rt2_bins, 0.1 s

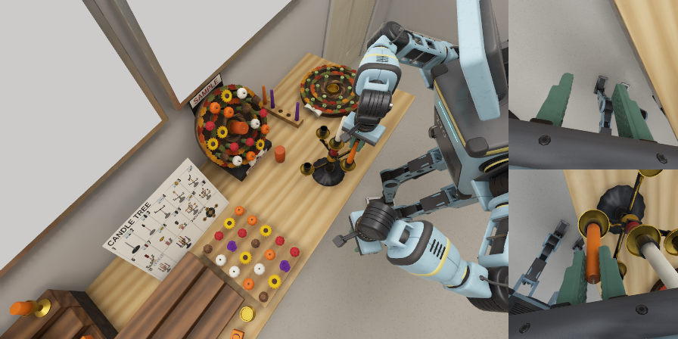R 475 66 338, -1 1 -100, 76 -65 -1, 14. L 519 361 270, 0 0 -100, 10 -99 0, 44. Base. Camera 750 533 1113, 8 -46 -88, -99 3 -11

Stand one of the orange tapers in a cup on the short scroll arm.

0 128 128 128 128 128 128 180 128 128 128 128 128 128 152 128 128 128
